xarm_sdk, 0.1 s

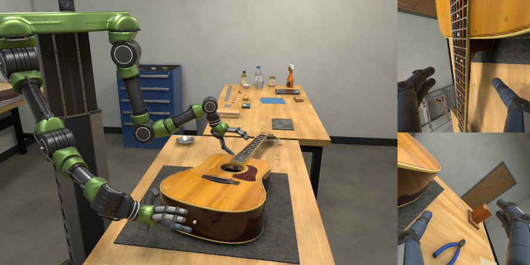R 823 36 150, 75 65 -9, 45 -41 79, 119, tips 0 -69 145, 12 68 147, -12 68 147. L 432 600 130, 69 43 -57, -52 -25 -82, 105, tips 0 62 146, 12 -61 147, -12 -60 147. Camera 1538 -411 741, -77 54 -34, 58 81 -2
right.set_servo_cartesian([823.2, 36.1, 149.7, 96.5, -37.5, 127.0])
right.set_gripper_position(804)
right.move_thumb(0.0, -68.6, 145.4)
right.move_index(11.5, 67.7, 146.9)
right.move_middle(-11.5, 67.7, 146.9)
left.set_servo_cartesian([432.0, 599.8, 130.0, -125.1, 3.2, -60.3])
left.set_gripper_position(707)
left.move_thumb(0.0, 61.6, 145.7)
left.move_index(11.5, -60.6, 146.9)
left.move_middle(-11.5, -60.2, 146.8)

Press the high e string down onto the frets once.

right.set_servo_cartesian([823.0, 35.8, 149.9, 96.5, -37.5, 127.0])
right.move_thumb(0.0, -68.8, 145.7)
right.move_index(11.5, 67.6, 147.0)
right.move_middle(-11.5, 67.6, 147.0)
left.set_servo_cartesian([409.0, 594.4, 139.8, -121.4, 3.3, -59.6])
left.set_gripper_position(716)
left.move_thumb(0.0, 62.2, 145.6)
left.move_index(11.5, -60.5, 147.0)
left.move_middle(-11.5, -60.2, 146.5)
